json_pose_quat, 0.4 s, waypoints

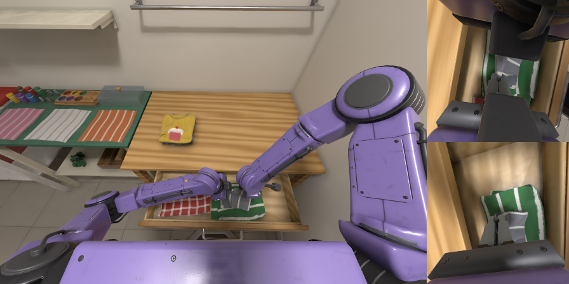R 334 -169 799, 15 -23 -96, -99 -1 -15, 9. L 331 -65 794, 14 -43 -89, -99 0 -15, 6. Base. Head 0 54. Camera 123 0 1460, 58 0 -81, 0 -100 0
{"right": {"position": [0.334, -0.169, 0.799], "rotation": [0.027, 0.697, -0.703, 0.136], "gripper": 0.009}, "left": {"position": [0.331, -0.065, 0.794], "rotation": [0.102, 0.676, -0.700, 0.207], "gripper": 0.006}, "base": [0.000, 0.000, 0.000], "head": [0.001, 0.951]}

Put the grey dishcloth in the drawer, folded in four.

{"right": {"position": [0.339, -0.169, 0.794], "rotation": [0.010, 0.695, -0.704, 0.148], "gripper": 0.006}, "left": {"position": [0.337, -0.064, 0.788], "rotation": [0.086, 0.673, -0.701, 0.223], "gripper": 0.003}, "head": [0.003, 0.950]}
